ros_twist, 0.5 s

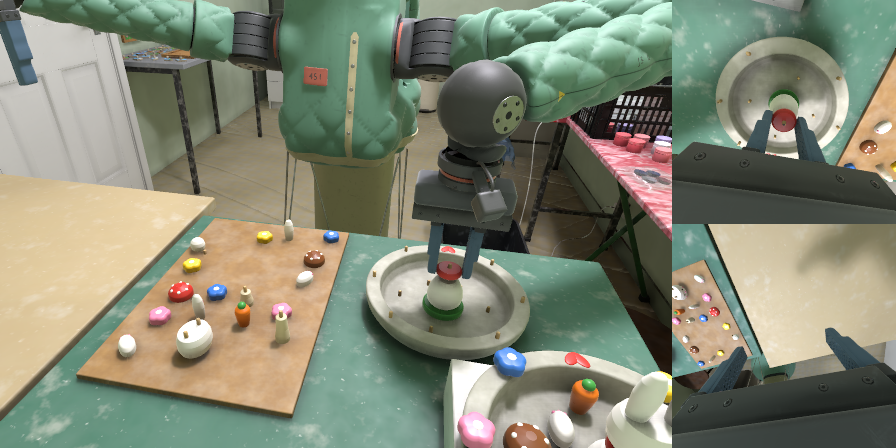R 755 -301 296, 0 0 -100, 0 -100 0, 110. L 721 311 83, 0 0 -100, 0 -100 0, 33. Camera 1185 274 406, -83 -21 -51, -25 97 1

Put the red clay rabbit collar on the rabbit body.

right_twist: {linear: {x: 0.000, y: 0.000, z: 0.000}, angular: {x: 0.00, y: 0.00, z: 0.00}}
right_gripper: {position: 0.110}
left_twist: {linear: {x: 0.000, y: 0.000, z: -0.017}, angular: {x: 0.00, y: 0.00, z: 0.00}}
left_gripper: {position: 0.026}
